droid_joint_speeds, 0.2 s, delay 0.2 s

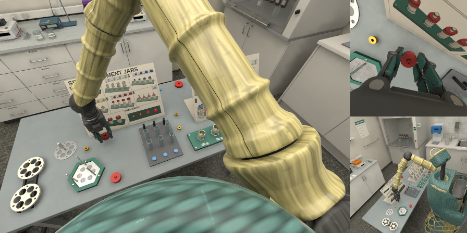R joints 124 -11 36 102 -47 -33 59, 625 163 945, 0 0 -100, 21 -98 0, 36. Torso joints 759. Base. Head -20 51. Camera 122 -25 1602, 59 -21 -78, -34 -94 0

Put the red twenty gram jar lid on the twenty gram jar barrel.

[0.12, 0.36, 0.02, 0.37, -0.28, 0.01, -0.70, 1.00, 0.000, 0.000, 0.000, 0.00, 0.00, 0.00]
